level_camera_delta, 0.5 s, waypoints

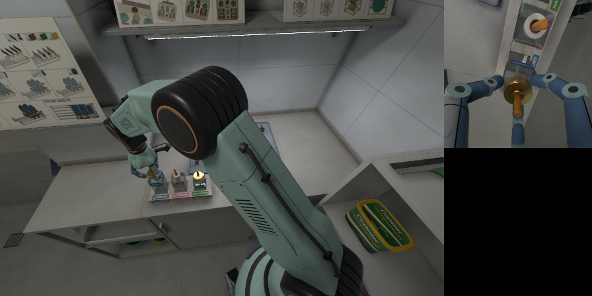R -277 566 356, 1 100 0, -15 0 -99, 46, tips 0 -31 146, 27 15 147, -27 16 147. Base. Camera 1561, 0 76 65, 100 0 0

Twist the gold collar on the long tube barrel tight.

R500500500500397501499t500500500i500500500m500500500 B500500500
